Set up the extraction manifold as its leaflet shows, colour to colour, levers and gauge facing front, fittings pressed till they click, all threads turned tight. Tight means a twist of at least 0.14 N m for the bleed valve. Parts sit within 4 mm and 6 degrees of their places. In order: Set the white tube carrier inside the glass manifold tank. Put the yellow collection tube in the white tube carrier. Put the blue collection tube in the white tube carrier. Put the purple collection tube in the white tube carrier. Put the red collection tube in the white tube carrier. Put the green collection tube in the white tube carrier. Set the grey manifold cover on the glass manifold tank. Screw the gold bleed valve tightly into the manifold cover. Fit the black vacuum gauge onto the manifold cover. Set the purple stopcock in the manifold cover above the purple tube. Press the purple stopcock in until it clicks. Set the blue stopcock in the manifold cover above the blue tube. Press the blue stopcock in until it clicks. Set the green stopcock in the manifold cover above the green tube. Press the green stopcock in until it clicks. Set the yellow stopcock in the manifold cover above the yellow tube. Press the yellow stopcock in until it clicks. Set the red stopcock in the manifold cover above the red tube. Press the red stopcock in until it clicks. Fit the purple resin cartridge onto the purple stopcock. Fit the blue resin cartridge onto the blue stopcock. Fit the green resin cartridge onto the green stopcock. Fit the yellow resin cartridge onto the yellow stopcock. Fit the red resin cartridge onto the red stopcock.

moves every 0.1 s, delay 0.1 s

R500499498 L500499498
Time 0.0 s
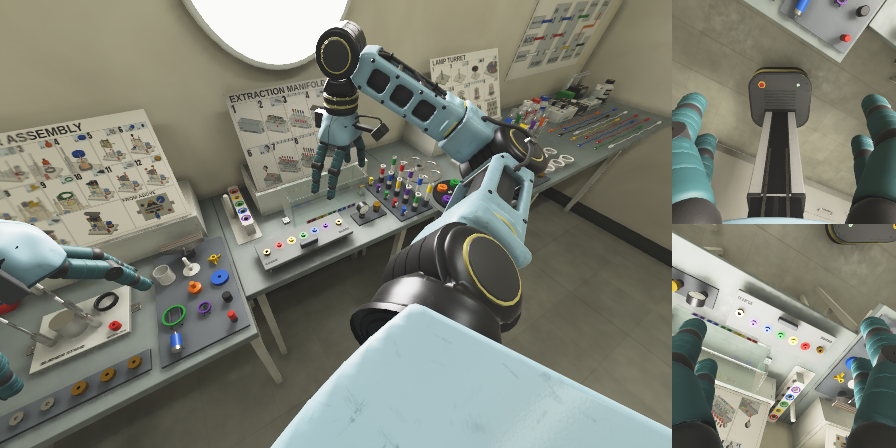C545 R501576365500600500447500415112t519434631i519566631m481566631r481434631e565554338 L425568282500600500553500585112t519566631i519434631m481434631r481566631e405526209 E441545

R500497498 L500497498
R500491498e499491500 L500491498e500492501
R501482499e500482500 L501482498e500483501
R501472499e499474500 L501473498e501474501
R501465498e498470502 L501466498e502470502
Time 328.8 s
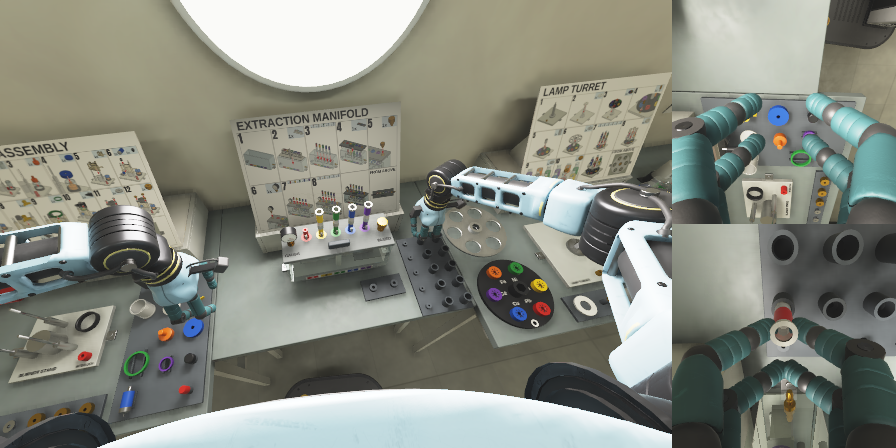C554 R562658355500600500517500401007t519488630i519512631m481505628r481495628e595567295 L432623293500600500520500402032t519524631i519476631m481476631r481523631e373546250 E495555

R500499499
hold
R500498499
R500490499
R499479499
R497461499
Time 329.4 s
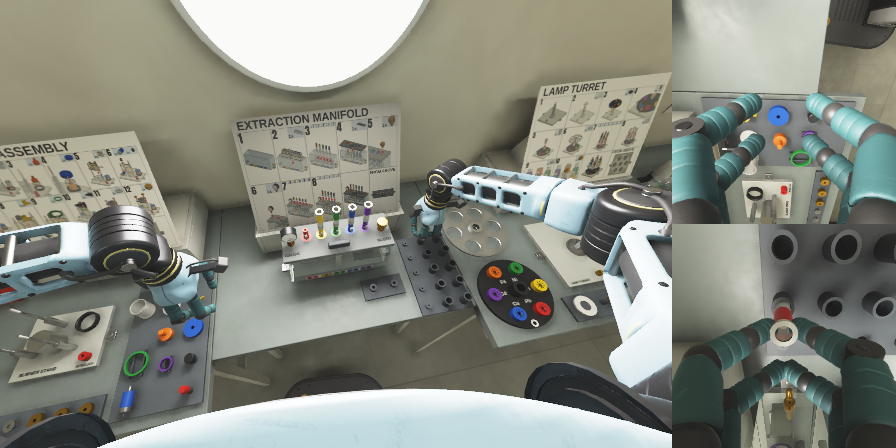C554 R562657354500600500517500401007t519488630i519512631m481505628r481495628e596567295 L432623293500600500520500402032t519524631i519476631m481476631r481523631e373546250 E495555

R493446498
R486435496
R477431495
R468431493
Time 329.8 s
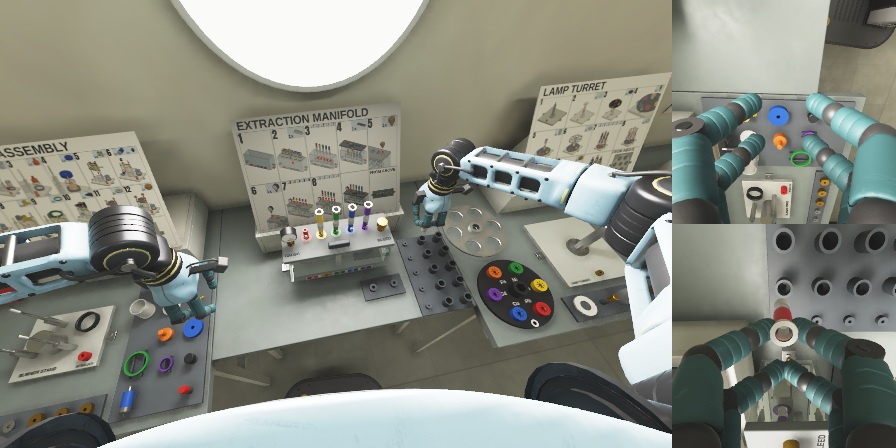C554 R559640354500600501517501401007t519488630i519512631m481505628r481495628e599561294 L432623293500600500520500402032t519524631i519476631m481476631r481523631e372546250 E495555

R461433492e493475509
R454437491e486477513
R449441490e481477516
R444445488
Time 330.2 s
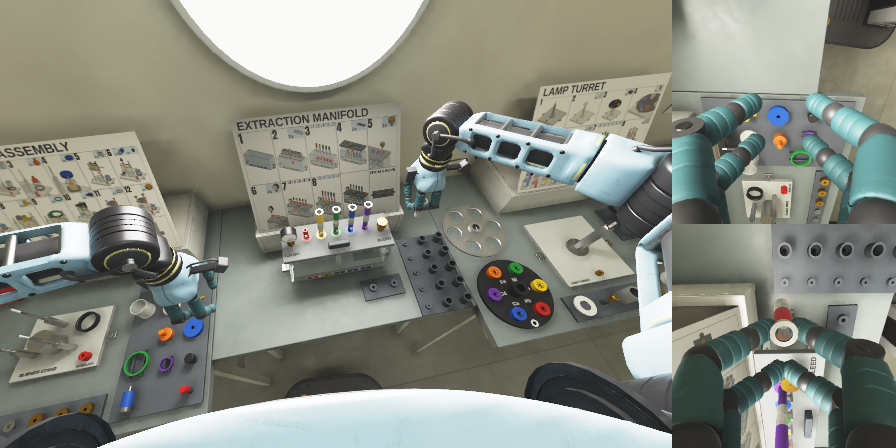C554 R548620352500600501517501401007t519488630i519512631m481505628r481495628e599554295 L432623293500600500520500402032t519524631i519476631m481476631r481523631e373546250 E495555

R441449488
R438452487
R436456487
R434460487
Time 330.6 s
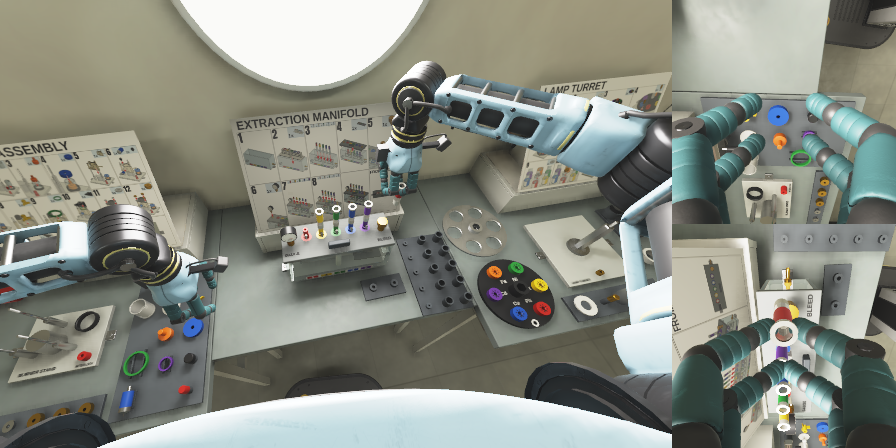C554 R532606350500600500517500401007t519488630i519512631m481505628r481495628e591547301 L432622293500600500520500402032t519524631i519476631m481476631r481523631e373546250 E495555

R432464487500499500500
R430470486
R428476485
R427485485500499501500
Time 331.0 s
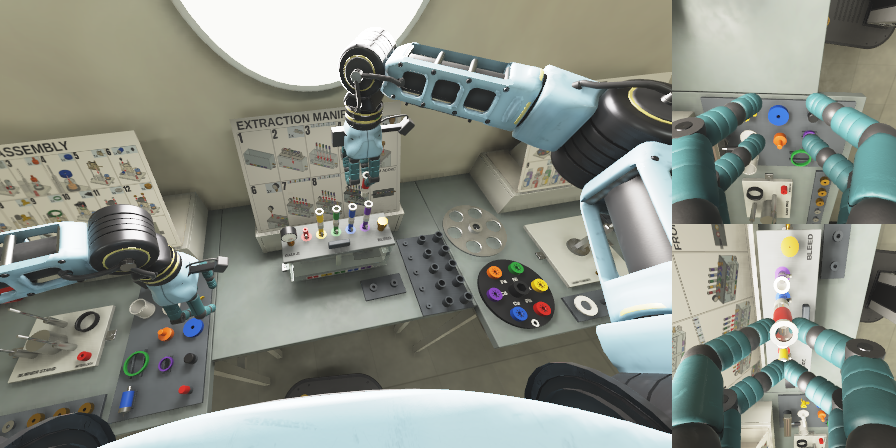C554 R508593346501600500517500402007t519488630i519512631m481505628r481495628e576542307 L432622293500600500520500402032t519524631i519476631m481476631r481523631e373546250 E495555

R428493485
R435506487
R444517489
R457532491
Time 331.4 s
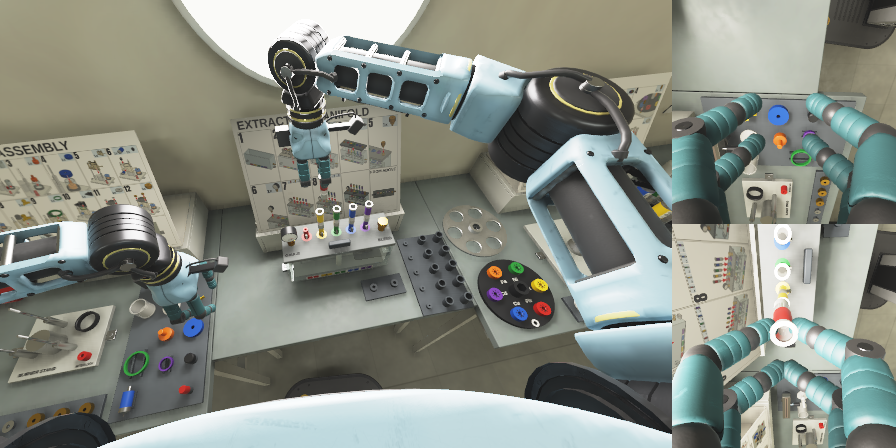C554 R486591342501600499518499402007t519488630i519512631m481505628r481495628e557540310 L432622293500600500520500402032t519524631i519476631m481476631r481523631e373546250 E495555

R469543493
R481551495
R491552497
R497544498
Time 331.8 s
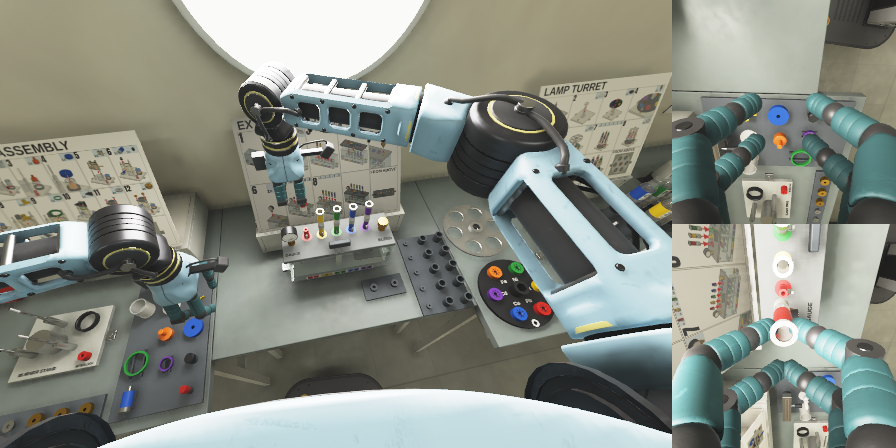C554 R476602340501600499518499402007t519488630i519512631m481505628r481495628e546546309 L433622293500600500520500402032t519524631i519476631m481476631r481523631e373546250 E495555

R501531499
R502518499
hold
hold
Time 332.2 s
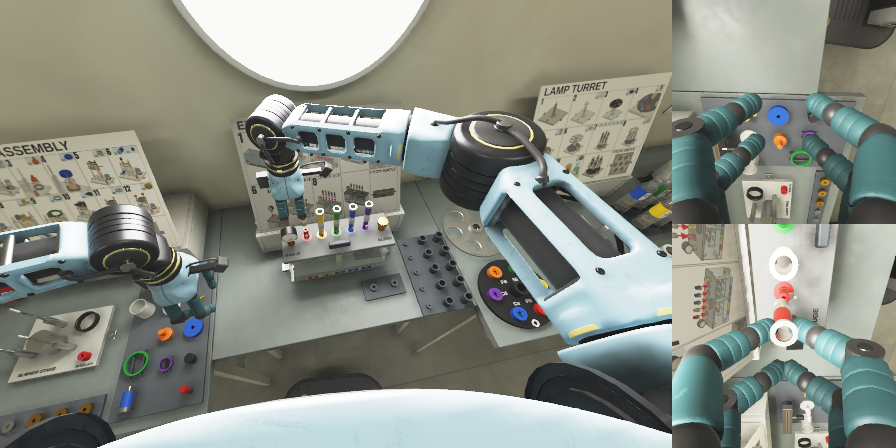C554 R475614340500600500518500402007t519488630i519512631m481505628r481495628e545551309 L433622293500600500520500402032t519524631i519476631m481476631r481523631e373546250 E495555

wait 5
R502499499
hold
hold
R502503499498500500500t500526485i500458466
R502506498496500500500
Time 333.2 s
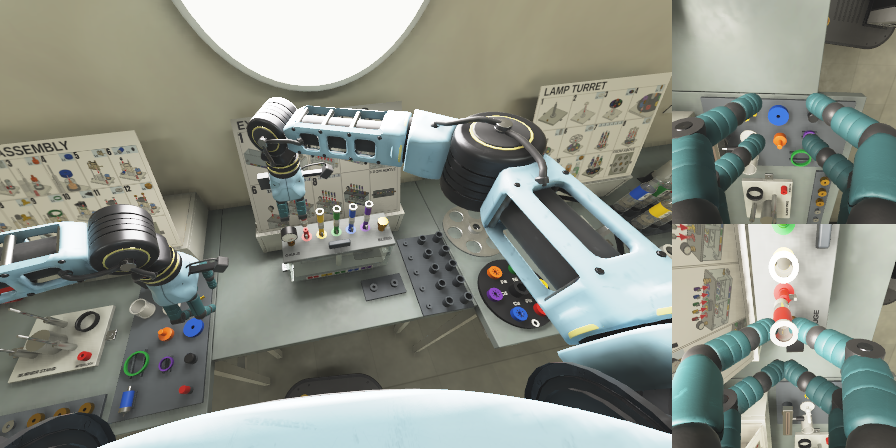C554 R475615340500600500518500402007t519488630i519512631m481505628r481495628e545551309 L433622293500600500520500402032t519524631i519476631m481476631r481523631e373546250 E495555

R501507498
R501506499
R501504499
hold
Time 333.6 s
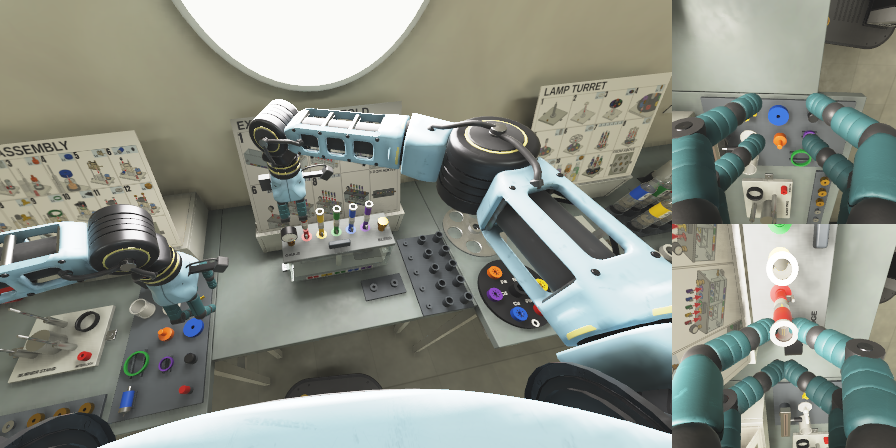C554 R475616340500600496518496402007t519488630i519511631m481505628r481495628e544553309 L433622293500600500520500402032t519524631i519476631m481476631r481523631e373546250 E495555

hold
hold
R502504499
R502507499
R503510499
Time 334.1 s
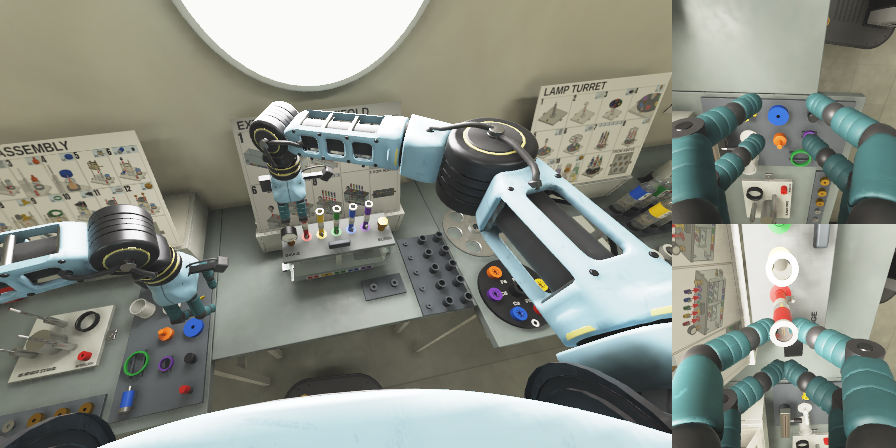C554 R475617340500600496518496402007t519488630i519511631m481505628r481495628e544553309 L433622293500600500520500402032t519524631i519476631m481476631r481523631e373546250 E495555

R503512500
R503514500
R503516500t500527484i500459468
R503514500499500500500
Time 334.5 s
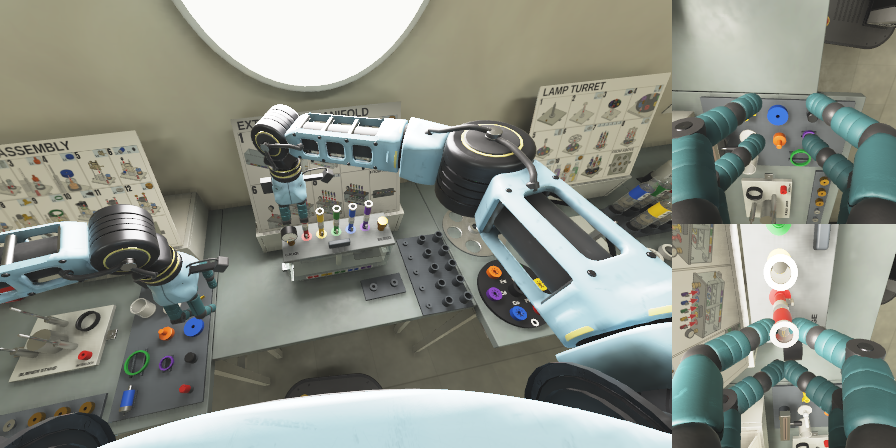C554 R475619341501600497518497402007t519488629i519511631m481505628r481495628e544554309 L432622294500600500520500402032t519524631i519476631m481476631r481523631e373546251 E495555

R502513501
hold
hold
hold
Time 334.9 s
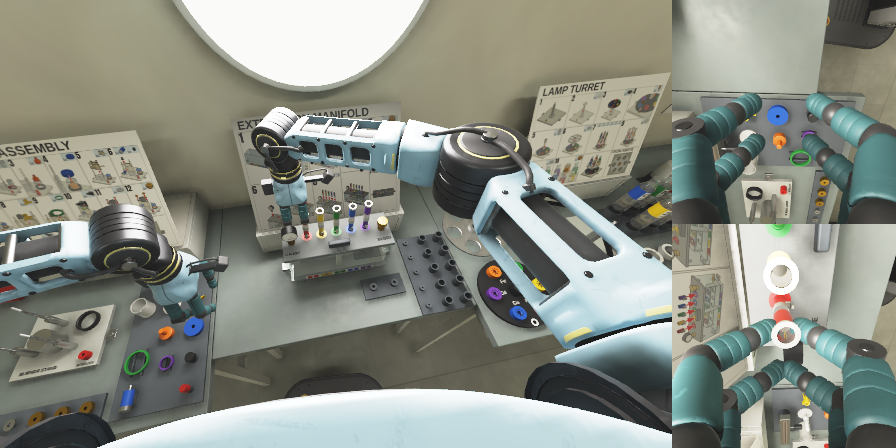C554 R476620341502600496518496402007t519489628i519512631m481505628r481495628e543555309 L432622294500600500520500402032t519524631i519476631m481476631r481523631e373546251 E495555

R501506500t500520490i500466478m500474482r500526482
R500503500t500507497i500487495m500491495r500510495
R500500500t500499500i500501500m500501500r500499500
R500498500t500497500i500503500m500503500r500497500
R501492499t500495501i500504500m500504500r500495500
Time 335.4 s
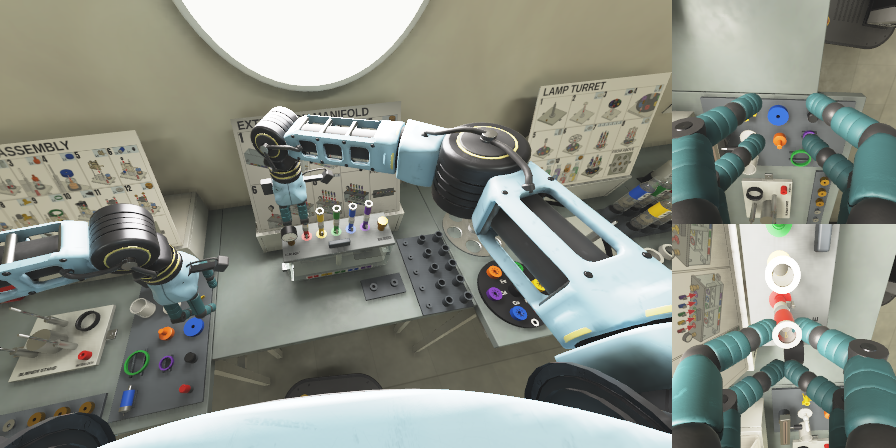C554 R476620341502600496518496402009t519489628i519514631m481506628r481494628e543554309 L432622294500600500520500402032t519524631i519476631m481476631r481523631e373546251 E495555

R501485499t500480502i500517499m500520502r500480502
R501476498t500468502i500529499m500532503r500467503
R503471498t500462501i500536499m500542502r500458502
R512472497t500464500i500537500m500543501r500457501
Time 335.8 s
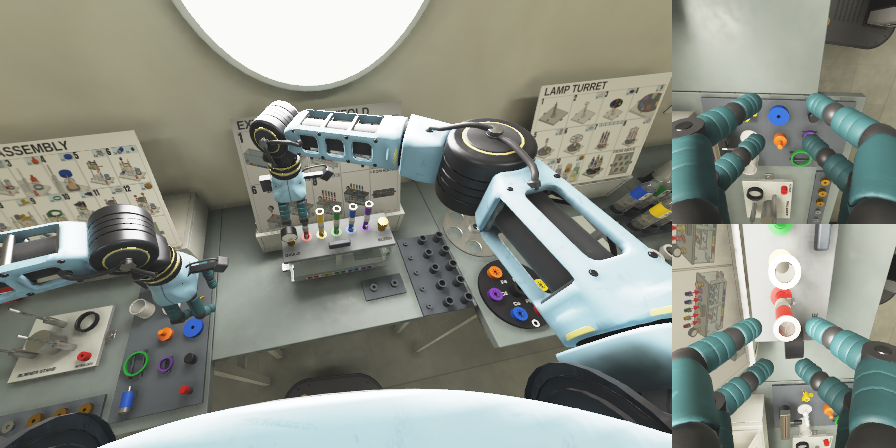C554 R475617340501600496518496402032t519476630i519524631m481517629r481483630e544553308 L433622293500600500520500402032t519524631i519476631m481476631r481523631e373546249 E495555

R525476497t500477500
R543481496501500500500r500482499
R558483496m500507499
R568485494
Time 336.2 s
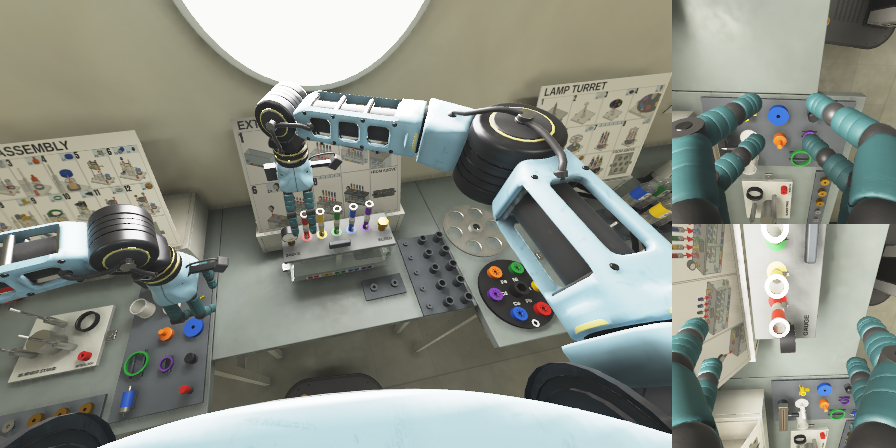C554 R481608340501600496518496402112t519435631i519564631m481563632r481437632e551549310 L433622293500600500520500402032t519524631i519476631m481476631r481523631e373546250 E495555

R574486493500500500500
R575488493500500500500e569490487
R576489493
R576490493500500500500
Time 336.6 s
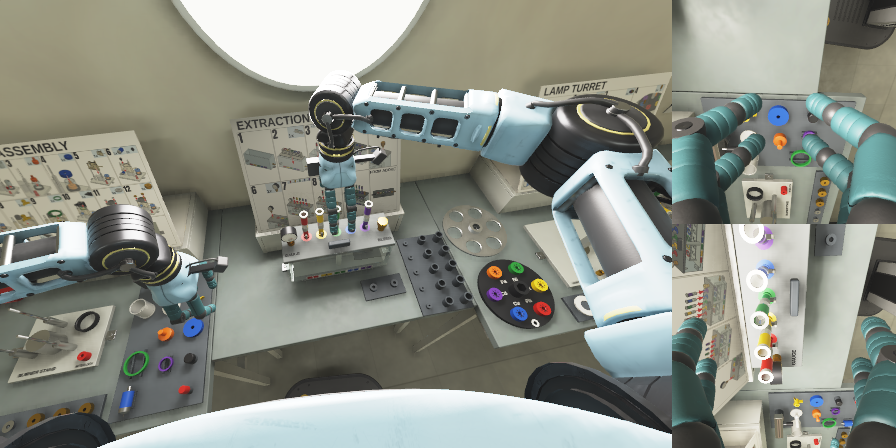C554 R502604338500600498518498402112t519434631i519566631m481566631r481434631e572546308 L432622293500600500520500402032t519524631i519476631m481476631r481523631e373546250 E495555

R577491493
R577492493501500499500
R577494493
R576495493
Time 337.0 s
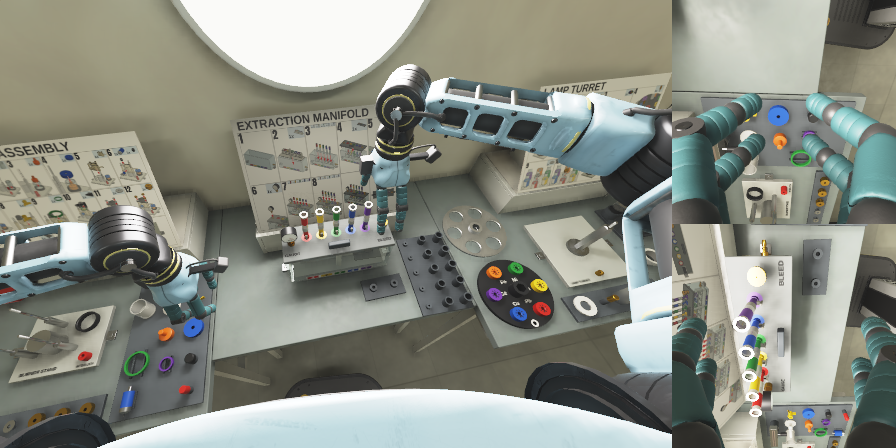C554 R525601336499600499518499402112t519434631i519566631m481566631r481434631e593545300 L432623293500600500520500402032t519524631i519476631m481476631r481523631e373546250 E495555

R573497493
R563500494500500500500
R550503495
R532508497
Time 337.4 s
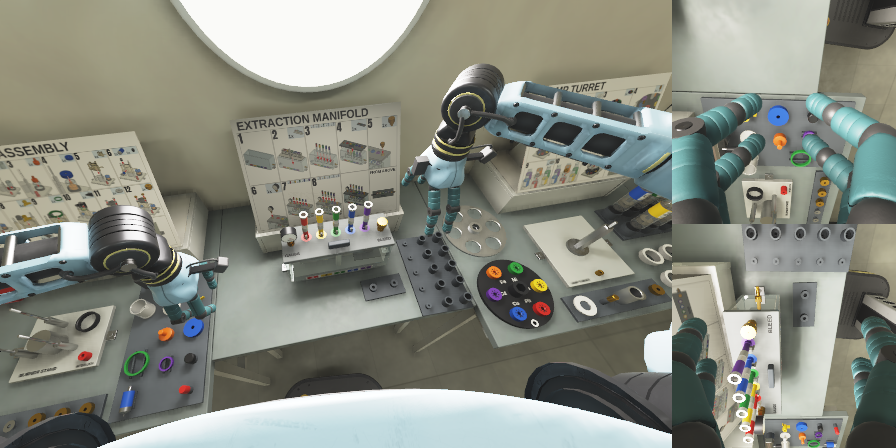C554 R548600335499600500518500402112t519434631i519566631m481566631r481434631e608545287 L432623293500600500520500402032t519524631i519476631m481476631r481523631e373546250 E495555

R517510498
R507509499
R502505499500500499500
hold
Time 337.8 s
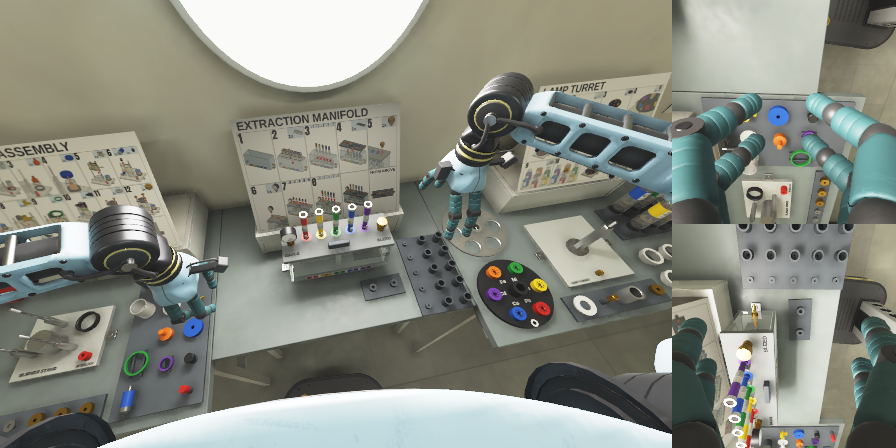C554 R555603334499600500518500402112t519434631i519566631m481566631r481434631e612547282 L432623293500600500520500402032t519524631i519476631m481476631r481523631e372546250 E495555

hold
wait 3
R499500499
hold
R499500499
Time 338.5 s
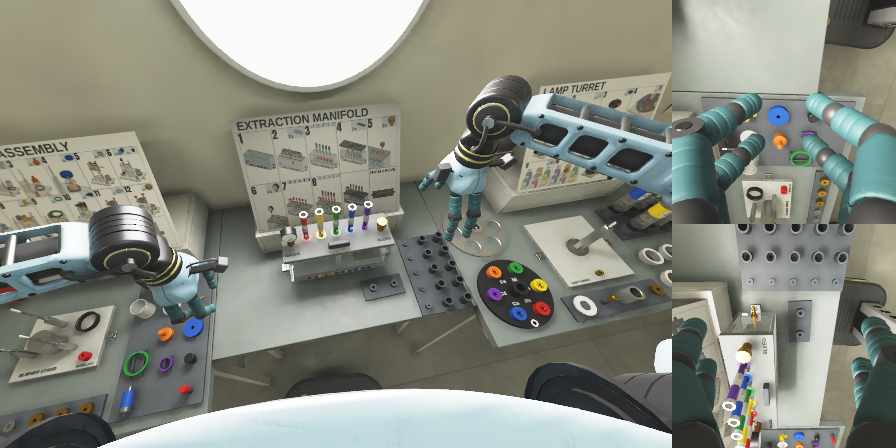C554 R556604334500600500518500402112t519434631i519566631m481566631r481434631e612547282 L432623293500600500520500402032t519524631i519476631m481476631r481523631e373546250 E495555

hold
hold
hold
hold
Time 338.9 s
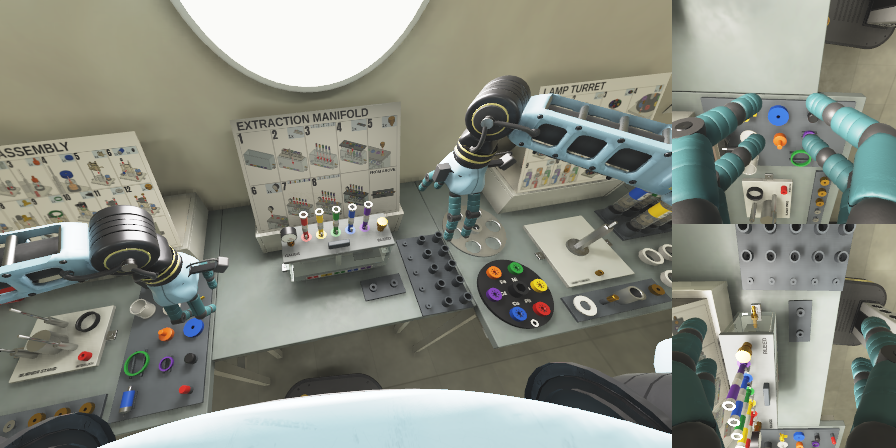C554 R555604334500600500518500402112t519434631i519566631m481566631r481434631e612547282 L432623293500600500520500402032t519524631i519476631m481476631r481523631e373546250 E495555

hold
hold
hold
hold
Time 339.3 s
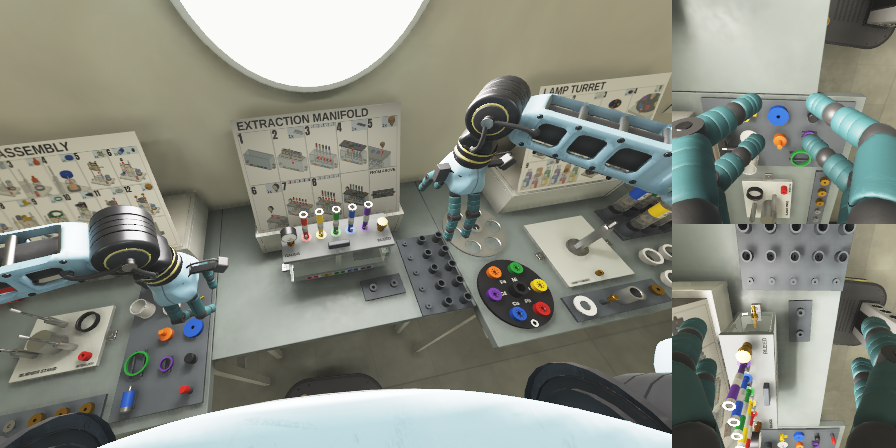C554 R555604334500600500518500402112t519434631i519566631m481566631r481434631e612547282 L432623293500600500520500402032t519524631i519476631m481476631r481523631e373546250 E495555

done
